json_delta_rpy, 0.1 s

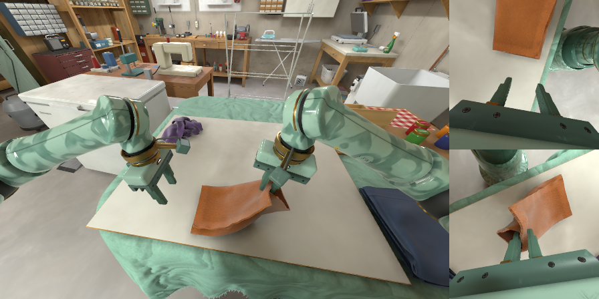R 420 -64 972, 0 15 -99, 17 97 15, 14. L 389 193 951, -1 -13 -99, -100 0 1, 51. Base. Head 8 42. Camera 183 12 1299, 74 10 -67, 14 -99 0

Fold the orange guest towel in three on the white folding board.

{"right": {"position": {"x": 0.8, "y": 1.5, "z": 11.8}, "rotation": {"roll": -0.7, "pitch": 0.1, "yaw": -1.8}, "grip": 0.07}}
